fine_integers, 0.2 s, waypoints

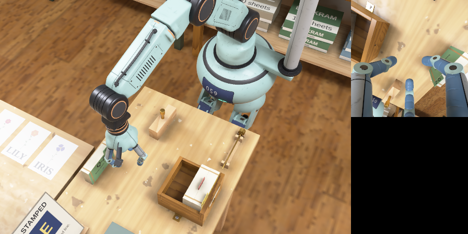R 580 -4 140, -2 12 -99, 12 -99 -12, 55, tips 0 -36 147, 31 18 146, -31 18 146. Base. Camera 961 444 1143, -47 -34 -81, -58 81 0
57987,-361,14011,-30183,-1807,193,5534,0,-3602,14672,3081,1774,14648,-3068,1772,14630,0,0,0

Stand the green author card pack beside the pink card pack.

59458,-5177,13349,-30619,-1834,113,5550,0,-3547,14667,3069,1802,14641,-3052,1755,14620,-23,7,0
